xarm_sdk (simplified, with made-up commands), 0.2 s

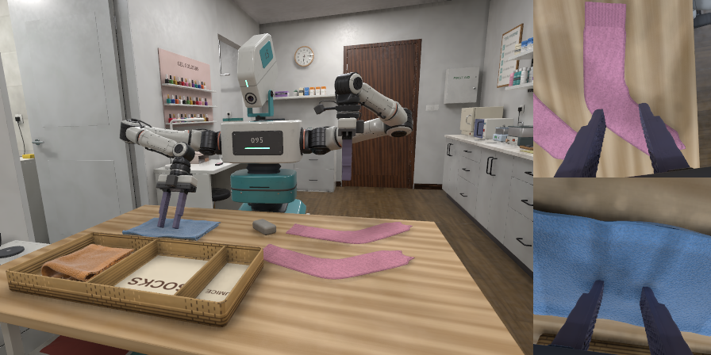R 446 -240 802, 50 -4 -86, 9 100 0, 45. L 400 330 964, 0 0 -100, -100 8 0, 42. Base. Camera 1335 280 1137, -96 -20 -19, -20 98 -3
right.set_servo_cartesian([446.4, -239.8, 802.2, -180.0, 30.2, 174.9])
right.set_gripper_position(299)
left.set_servo_cartesian([399.6, 329.9, 963.6, 179.7, -0.1, -94.8])
left.set_gripper_position(277)
base.move(0.0, 0.0, 0.0)

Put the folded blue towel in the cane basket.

right.set_servo_cartesian([445.0, -240.0, 799.2, -180.1, 29.9, 174.9])
right.set_gripper_position(233)
left.set_servo_cartesian([399.9, 329.8, 963.3, 179.7, -0.1, -94.8])
